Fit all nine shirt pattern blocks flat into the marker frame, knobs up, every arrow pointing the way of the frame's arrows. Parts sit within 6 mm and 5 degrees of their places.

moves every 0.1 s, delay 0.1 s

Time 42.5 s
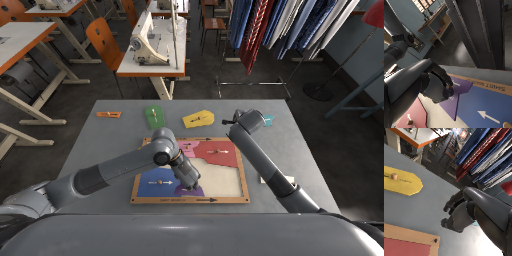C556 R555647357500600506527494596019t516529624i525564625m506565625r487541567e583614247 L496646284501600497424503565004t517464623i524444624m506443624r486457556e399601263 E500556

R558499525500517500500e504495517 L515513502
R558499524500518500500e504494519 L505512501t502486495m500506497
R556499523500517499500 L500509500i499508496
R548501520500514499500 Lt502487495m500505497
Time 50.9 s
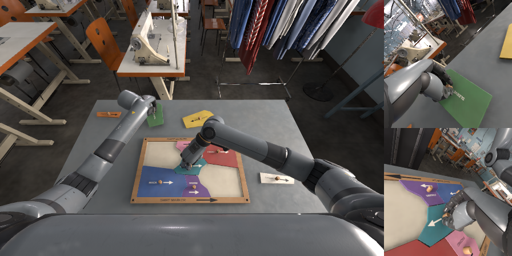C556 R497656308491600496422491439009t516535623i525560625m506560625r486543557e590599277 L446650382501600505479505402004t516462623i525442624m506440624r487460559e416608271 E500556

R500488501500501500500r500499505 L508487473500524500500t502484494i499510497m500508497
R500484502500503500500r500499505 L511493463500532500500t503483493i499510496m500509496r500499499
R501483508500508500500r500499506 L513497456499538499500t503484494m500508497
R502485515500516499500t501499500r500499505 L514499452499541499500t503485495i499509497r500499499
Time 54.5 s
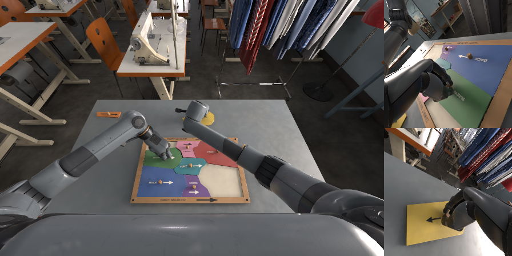C556 R507657377500600505534495594010t517533624i525560625m506559625r487540566e560607283 L464657317502600497411503546004t517462623i524442624m506440624r486458556e394597262 E500556

Rt502521492i499490496m500490495r500500497
Rt502521491i499489496m500489495r500500497
Rt502519492r500500497
Rt502518493r500500497
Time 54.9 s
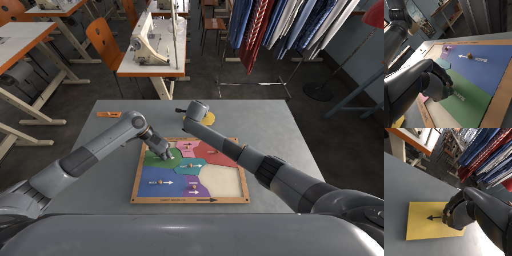C556 R507657377500600505534495594003t517538623i524557624m506558624r487540563e560607283 L464657317502600497411503546004t517462623i524442624m506440624r486458556e394597262 E500556

Rm500490496r500500497
R500497500t502517493i499491497m500491496r500500497 Lt501493498i500504499m500503499
R500493500t502516494 L500499500t500499500i500501500m500501500
R500488499t502515494i499492497r500501498 Lt500501500i500499500m500499500
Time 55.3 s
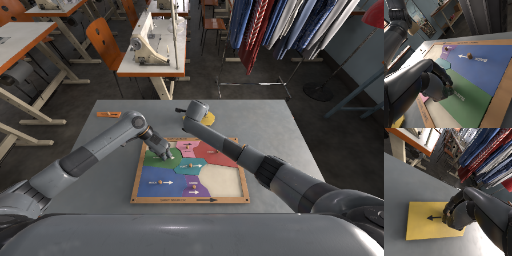C556 R507657377500600505534495594004t517538623i524557624m506558624r487540559e560607283 L464657317502600497411503546005t517462623i524442624m506440624r486458556e394597262 E500556

R500482498499499499500m500492496r500501498 L500499500t500501500i500498500m500498500
R501479495499495499500t501514495i499493497 L500497500t500502500i500498500m500498500
R503479490500490500500m500493497r500501499 L500495500t500502500i500497500m500497500
R506485482500482500500 L500490500500499500500t500504500i500496500m500496500
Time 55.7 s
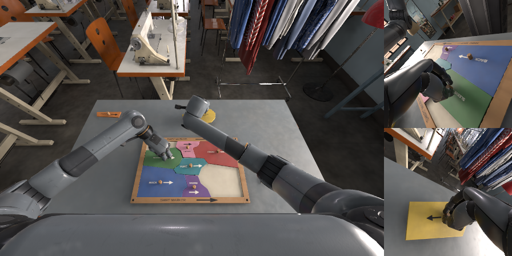C556 R508649375500600505529496596004t517537623i524557624m506558624r487541557e562606283 L464656317502600497411503546010t516465623i525439625m506438624r486458556e394597262 E500556

R508492473500472500500t501515494r500501499e543501482 L499484500i500497500m500497500r500500501
R510497466500465500500e553496478 L494481503500497500500t500504500m500499500r500501505
R511499461499461500500e555489477 L488482509500494500500m500501500r500503506
R511500460499458500500t502516494i499492497m500491496e554480480 L478487517500489500500t500502500r500502507
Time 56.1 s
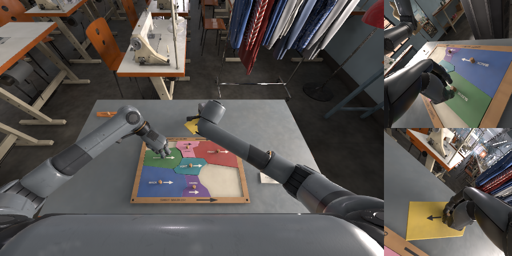C556 R510645365499600505492495600004t517537623i524557624m506558624r486542556e579606275 L463650318502600497410503544017t516468623i525436625m506434624r487458558e392595262 E500556

R510500460499458500500e552472485 L466493526500483499500t501502500i500499500r500501505
R510500459499458500500e548464492 L458497532500479499500r500500504
R511500459499458500500 L453499535500477500500
R511500460499458501500 L451500537500476500500
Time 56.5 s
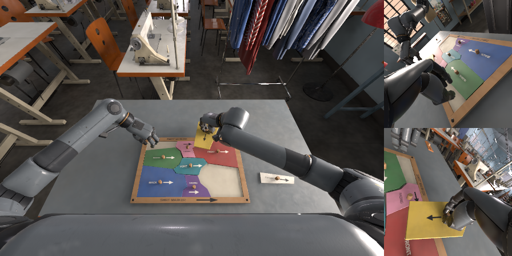C556 R515645347497600504435495576004t517537623i524557624m506558624r486542556e601595269 L449646329503600497402504522019t517471623i525435625m506436624r487460565e388592260 E500556

R511500460499458501500 L450500538501475500500
R512499460498458500500 L450500538501475500500
R511499460498458500500 L451500538501475500500
R510499460499458501500 L451500538501475501500
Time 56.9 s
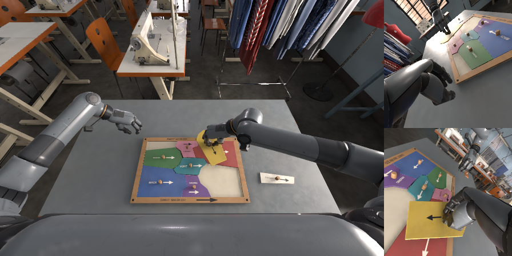C556 R520646329496600502403496522004t517537623i524557624m506558624r486542556e614576271 L427646346504600499401504484019t517471623i525435625m506436624r487460566e386590260 E500556

R511499460499458501500 L451500538501475501500
R511499460498458500500 L452499538501476501500
R510500461498458500500 L452500538500476501500
R509502465499462500500 L452501538501475500500
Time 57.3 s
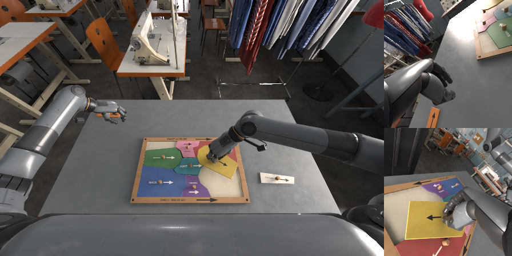C556 R525645311495600500408495460004t517537623i524557624m506558624r486542556e615570273 L406646363504600501414504449019t517471623i525435625m506436624r487460566e387588266 E500556

R508504471499469500500 L453501537501475501500
R506508478499477500500 L458502533500478501500
R504512486499486499500 L465504529501482501500
R503513494499493499500 L475507522501487501500
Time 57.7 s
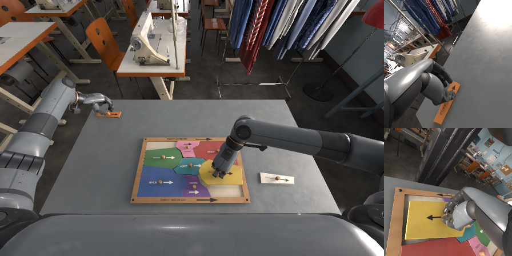C556 R528648297495600497439495421004t517537623i524557624m506558624r486542556e614571275 L383647380504600502441504420019t517471623i525435625m506436624r487460566e392585278 E500556

R501510498 L486510513500492502500
R500506500 L494511506500496502500
L498509503
L500505501
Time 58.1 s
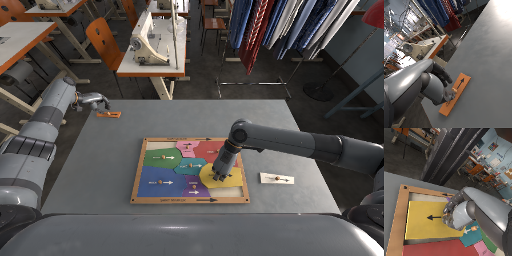C556 R529652296496600496442495419004t517537623i524557624m506558624r486542556e612574276 L377651385502600503450504414019t517471623i525435625m506436624r487460566e397582286 E500556

R500500499
hold
hold
hold
R500501501499499501500 L499501501
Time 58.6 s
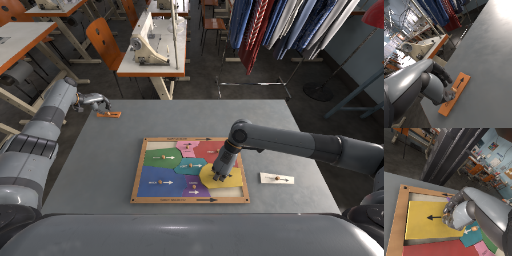C556 R529652296496600496442495419004t517537623i524557624m506558624r486542556e612574276 L377652385502600503450504414019t517471623i525435625m506436624r487460566e398582288 E500556

R500503502498498502500 L498503501
R500505501 L499508501
R500506500 L500512500
R500507500 L500512500
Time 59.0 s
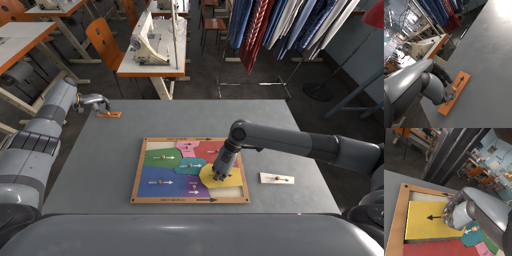C556 R529653296494600495443492418004t517537623i524557624m506558624r486542556e611575277 L376653386502600503450504414019t517471623i525435625m506436624r487460566e400581290 E500556

R500506500 L500508500t500497500i500503500m500502500
R500504502 L501504500t500495500i500505500m500504500
R501502504 L500502500m500504500
R501501503 L500501500t500496500i500505500m500504500
